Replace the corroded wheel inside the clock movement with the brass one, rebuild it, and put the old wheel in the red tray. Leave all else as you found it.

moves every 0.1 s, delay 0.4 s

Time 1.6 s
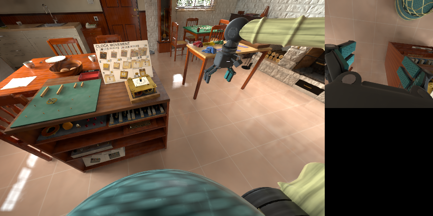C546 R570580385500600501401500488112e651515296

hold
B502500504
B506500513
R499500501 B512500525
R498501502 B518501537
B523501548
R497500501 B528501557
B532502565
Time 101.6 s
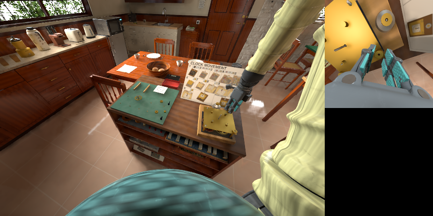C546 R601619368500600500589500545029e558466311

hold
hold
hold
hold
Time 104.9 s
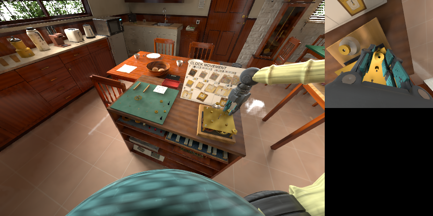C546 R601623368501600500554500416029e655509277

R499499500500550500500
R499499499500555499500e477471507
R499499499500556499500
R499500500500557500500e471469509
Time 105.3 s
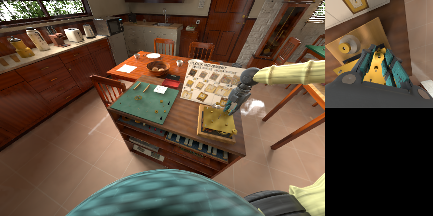C546 R601623368500600500549500413028e654508278

R500499500500557500500e468470510
R500499499500558499500e464469512
R500499500500559499500
R499499500500559500500
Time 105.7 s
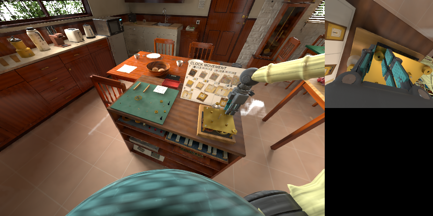C546 R601623368500600500472500404028e645497281

R499499500500559500500e455473516
R500499500500559499500
R500499499499559499500e454479518
R499499500499559500500
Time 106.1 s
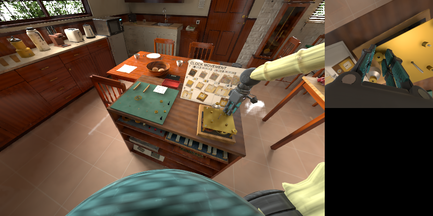C546 R601623368500600500408500460028e629483286

R500499500500558500500
R501500500500559499500e453488517
R499500499500559499500
R499499499500558499500
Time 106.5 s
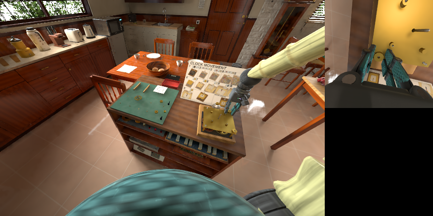C546 R601623368500600500412500547028e608472294

R500499500500558499500e458496517
R500499500500559500500
R500500500500559500500
R500500500500559499500
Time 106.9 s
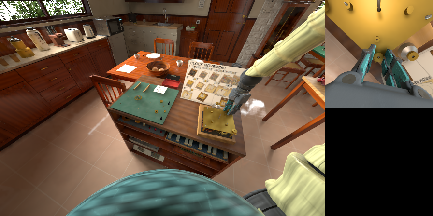C546 R601623368500600500482500598028e588467302

R499499500500551499484e461505516
R499499500500529500500
R501500499500509500500
hold
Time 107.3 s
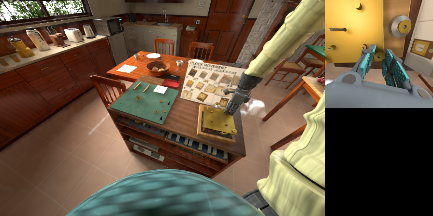C546 R601623368500600500566500575028e569466309

R500500500
hold
hold
R500500500500474500500
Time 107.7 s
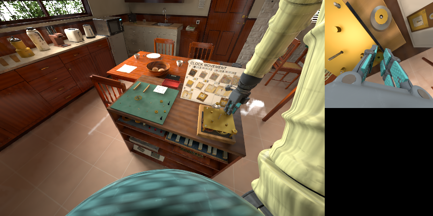C546 R601623369500600500593500536020e558467314

R500500500500450501500
R500500499500441501500e547495481
R500500500500441501500
R500500500500440502500
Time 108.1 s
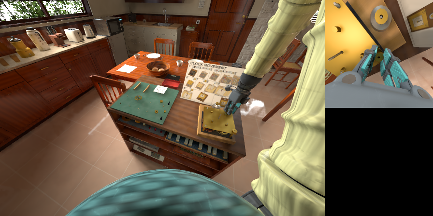C546 R601623369500600500593500536020e558467314

R500500500500440502500
R500500500500440502500e551506479
R499500500500441501500
R499500500500442501500e552512480
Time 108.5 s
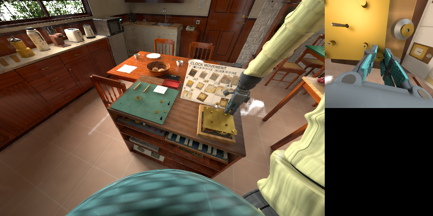C546 R601623368501600500538500593020e575466307

R499500500500442502500
R499500500500441502500
R499500500500441502500e552523480
R499500500500441502500e554528480
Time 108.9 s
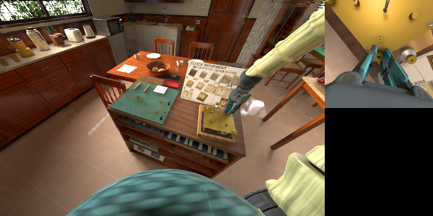C546 R601623368501600500450501587020e594468299

R499500500500441502500
R499500500500441502500e550533482
R499500500500441502500
R499500500500442502500e543536485
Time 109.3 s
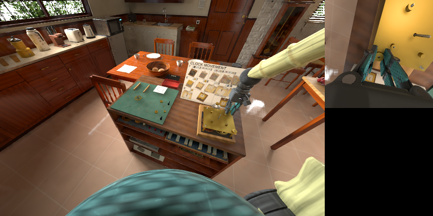C546 R601623368501600500401501515020e615475291

R498500500500443502500e540537486
R498500500500444502500
R498500500500444502500e530535490
R498500500500444501500e528535491
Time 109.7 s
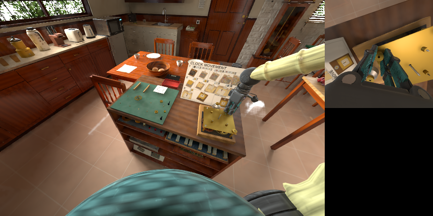C546 R601623368501600500426501432020e635487284

R498500500500446502510
R498500500500461502508e516523496
R499501500500483501500
R499500500500510500500
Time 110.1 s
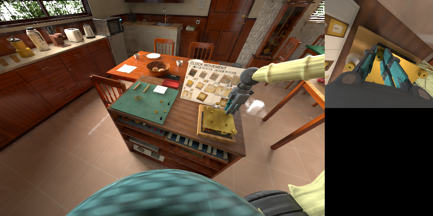C546 R601623368501600500503500400020e650502279

R499500499500536500500e487483504
R499499499499551499500e482476506
R499499499499555500500
R499499500500556500500e474469508
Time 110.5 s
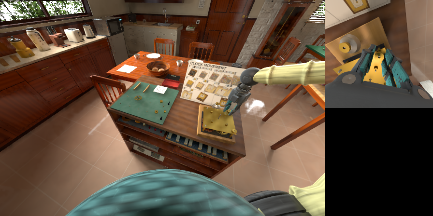C546 R601623368500600500556500417028e656511277

R499499500500557499500e471468509
R499499500500557499500
R500499500500557499500e464468512
R500499500500559499500
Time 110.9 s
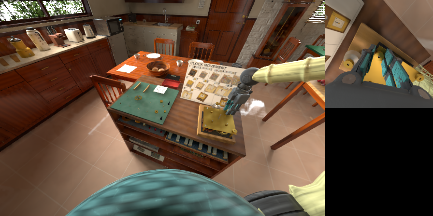C546 R601623368500600500493500400028e649501279

R500499500500559500500e459470514
R499499499500559500500e457473515
R500499499500560499500
R500499500500559499500e453478517
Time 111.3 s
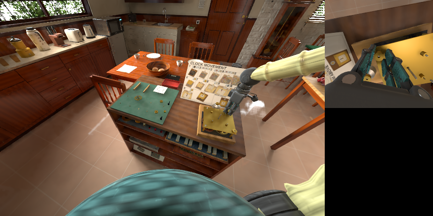C546 R601623368500600500420500440028e635487284

R499499500500559500500
R500499499500559500500
R500499500500559499500e454488519
R499499501500558499500
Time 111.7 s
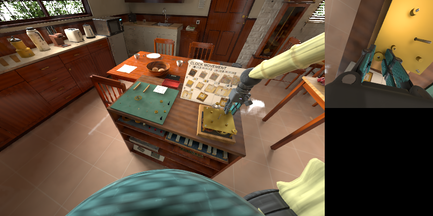C546 R601623368500600500404500526028e614474291

R500500500500558500500
R501500499500559500500
R500499499500559500500
R499499500500558499500e458501517
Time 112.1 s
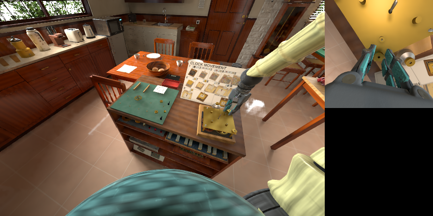C546 R601623368500600500461500592028e594468299

R499499500499559499500
R500500500500552500484
R499500501500528500500
R500500499500509500500
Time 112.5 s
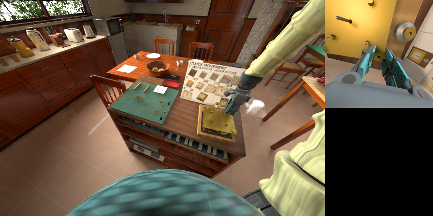C546 R601623368500600500547500588028e575466307

hold
hold
hold
hold
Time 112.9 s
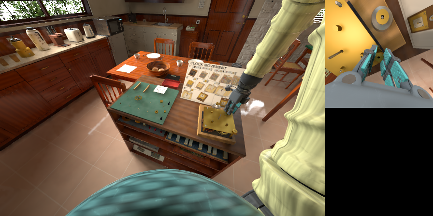C546 R601623368500600500593500537020e560467313

hold
hold
R500500499
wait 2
R500500499500475500500
R500500499500450500500e538495484
R500500499500440501500
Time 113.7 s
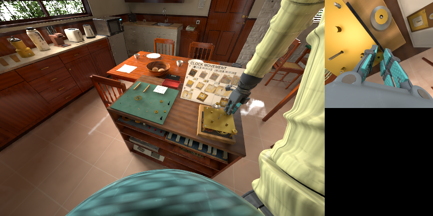C546 R601623368500600500593500536020e560467313

R500500499500440501500
R500500499500441501500e549502480
R500500499500440502500
R500500499500441502500
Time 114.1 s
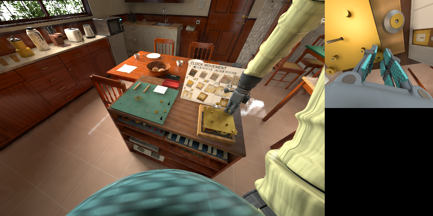C546 R601623368501600500566500575020e567466310

R500500500500441502500
R500500500500441501500e551513481
R500500500500441501500
R500500500500441501500e553521480
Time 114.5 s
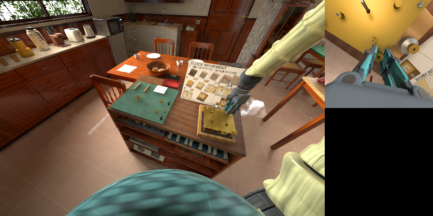C546 R601623368501600500482500598020e586466302

R499500500500441502500
R499500500500441502500
R499500500500441502500e551531482
R499500500500441501500e551535482
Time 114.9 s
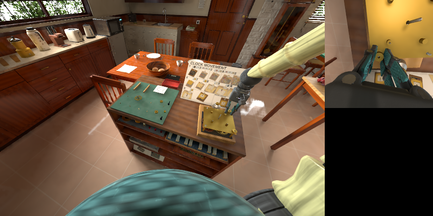C546 R601623368501600500412501547020e606471294

R499500500500442502500
R499500500500443502500e541536486
R499500500500443502500
R499500500500444501500e533535489
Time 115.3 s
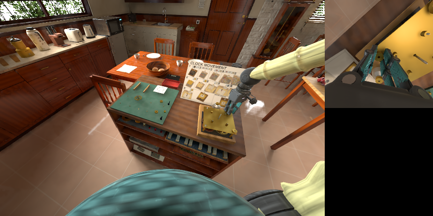C546 R601623368501600500408501460020e627481286

R499500500500446501500
R499500500500446502500e525532492
R499500500500446501500e523531493
R499500500500458501510
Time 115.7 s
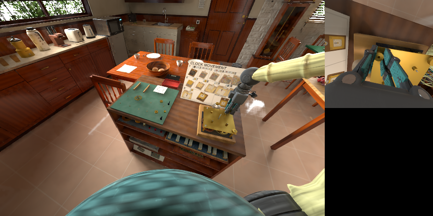C546 R601623368501600500471500404020e644496280

R499500500500481501508
hold
R498500499500500500500
R499500499500512500500e497496501
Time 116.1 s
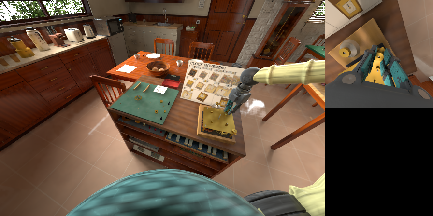C546 R601623368501600500549500413020e655509277

R499500500500534500500
R499499500500549500500e482476506
R499498500499553500500
R500499499500554500500e477472507
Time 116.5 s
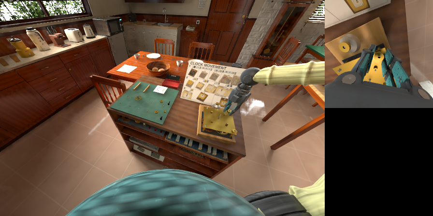C546 R601623368500600500555500416028e657512277

R500500499500555499500e474471508
R500500500500556499500
R499499500500558499500e465468512
R499498500500559500500
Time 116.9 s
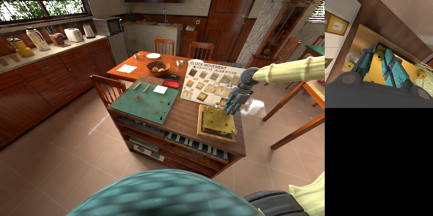C546 R601623368500600500486500401028e650502279

R500499499500559500500
R500499500499559499500e456471516
R499499500499559499500
R500499500500559500500
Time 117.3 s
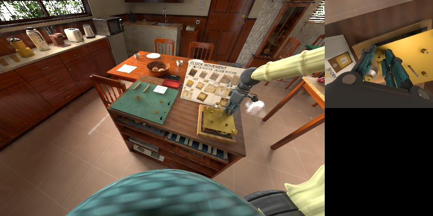C546 R601623368500600500416500446028e637489283

R500499499500559499500e454479517
R500499499500559499500
R500499500500559499500
R500500500500559500500
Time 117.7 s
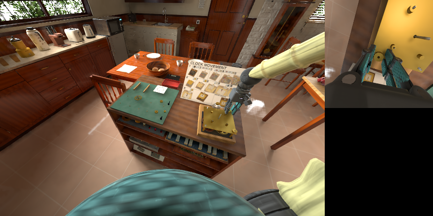C546 R601623368500600500405500533028e617476290

R499500500500559500500e458493517
R500499500500559499500
R500499500500559499500e457497518
R499499500500558499500
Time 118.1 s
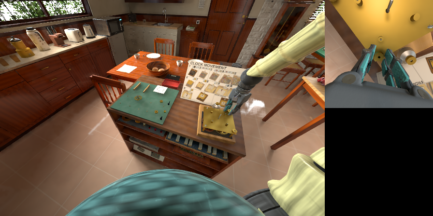C546 R601623368500600500467500594028e596468298

R500500499500558500500
R500500500500555500484
R500499500500534500500e476503510
hold
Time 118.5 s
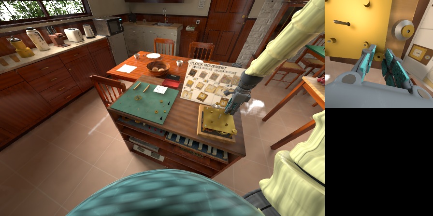C546 R601623368500600500553500585028e577466305

hold
R500499500
hold
hold
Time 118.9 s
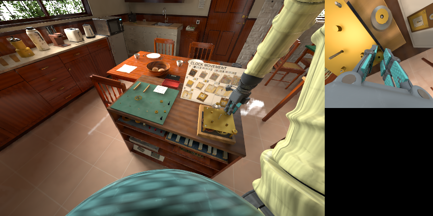C546 R601623368500600500593500536020e562467312

R500499500500477500500
R500499500500454500500e534496485
R500499499500445500500
R500499499500444501500
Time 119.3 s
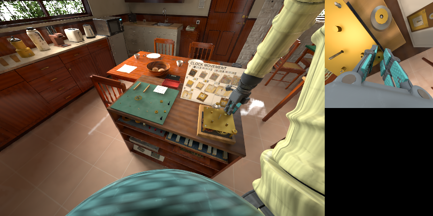C546 R601623368500600500593500536020e561467312

R500499500500445501500e546501481
R500500500500445501500
R500500500500445502500
R500500500500445502500
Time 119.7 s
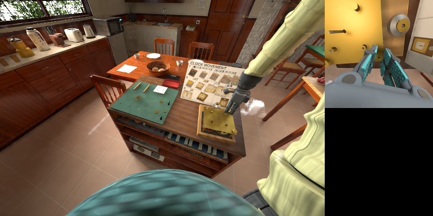C546 R601623368501600500552500585020e572466308

R500500499500445501500e549511480
R499500499500446501500
R499500499500446502500
R499500500499445501500e550520481
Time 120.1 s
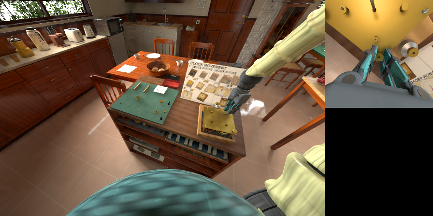C546 R601623368501600500471500596020e590467300

R499500499499445501500
R499500499500446502500
R499500499500446502500e546529483
R499500500500445501500
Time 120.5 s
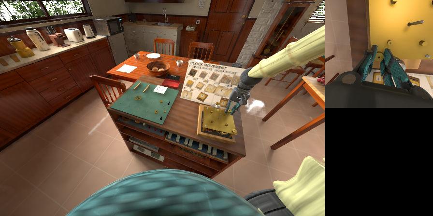C546 R601623368501600500410501543020e609472293

R499500500500446502500e542533485
R499500500500446502500e541536485
R499500500500445501500e537535487
R499500500500445501500
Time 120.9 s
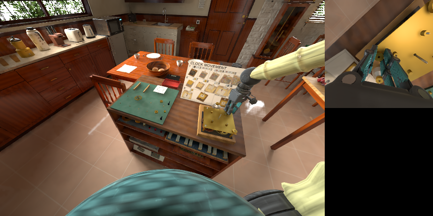C546 R601622368501600500408501462020e629482286

R499500500500445502500e528533491
R499499500499446501500e526533492
R499499500500446501500
R499499500500447501500e520529493
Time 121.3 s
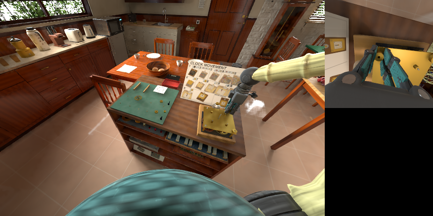C546 R601622368501600500466501406020e645496280

R499498500500448501500
R499497500500449501500e515525495
R499498500500465501500
R499499500500486500500
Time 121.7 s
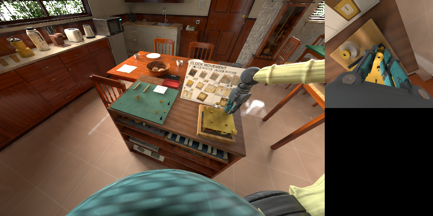C546 R601622368501600500545500411020e655509277

hold
hold
hold
R499495500500501500500e502503499
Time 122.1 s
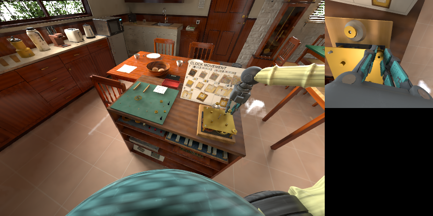C546 R601622368500600500588500453020e661519275

R498491500e503504497
R496489500499501500500e510520497
R496489500499501500500e522550496
R498489501500503500500e524562497
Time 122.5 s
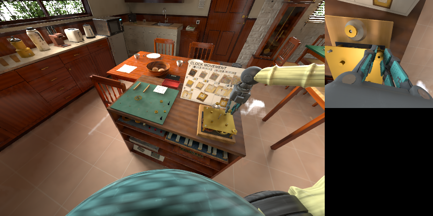C546 R601622368500600500588500453020e661519275

R490487503500508500500e511537506
R475486506500512500500e496503518
R458491510500515499500e481471531
R446498512500518499500e471459539
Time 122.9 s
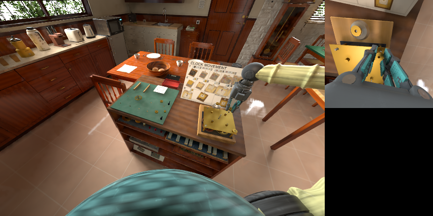C546 R600617368500600500587500451020e667530273

R441501513500519500500
R440501513501519501500
R443501513501518501500e467475535
R447503514501519501500e466480535
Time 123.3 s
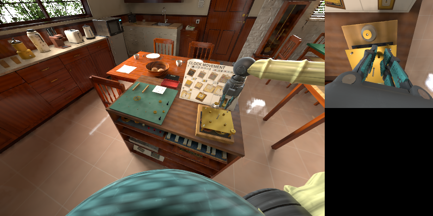C546 R585613372501600500576499435020e660532281

R451505515501519501500e464482534
R455507515500519501500e460483535
R456510515500519502500e457485535
R450511515501519501500e454486534
